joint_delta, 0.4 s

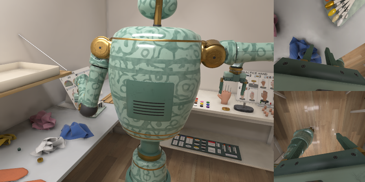R joints 13 95 -23 121 115 -91 57, 319 -439 292, 0 0 -100, 0 -100 0, 110. L joints -7 13 35 111 70 -138 49, 255 470 106, 1 1 -100, 43 -91 -1, 39. Torso joints 447. Base. Camera -836 -65 654, 93 16 -32, 17 -98 2

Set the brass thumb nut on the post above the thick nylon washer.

R500499500500499500500500 L322446627590531584363500 B500500500
